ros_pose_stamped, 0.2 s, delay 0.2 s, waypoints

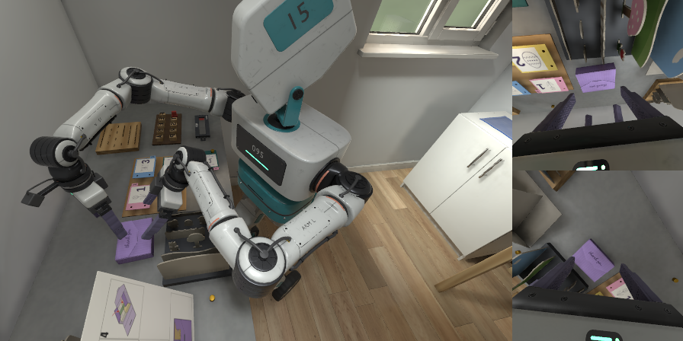R 548 -159 957, -2 8 -100, 23 -97 -9, 110. L 457 -116 950, 52 -24 -82, 42 91 0, 110. Base. Camera 493 339 1569, -49 -48 -72, -76 65 9
right_pose: {position: {x: 0.5481, y: -0.1593, z: 0.9567}, orientation: {x: -0.992, y: -0.118, z: 0.007, w: 0.044}}
right_gripper: {position: 0.1101}
left_pose: {position: {x: 0.4572, y: -0.1162, z: 0.9504}, orientation: {x: 0.203, y: 0.932, z: -0.065, w: 0.293}}
left_gripper: {position: 0.1102}
base: {forward: 0.0000, left: 0.0000, turn_left: 0.000}

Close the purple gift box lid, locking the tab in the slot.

finished: true
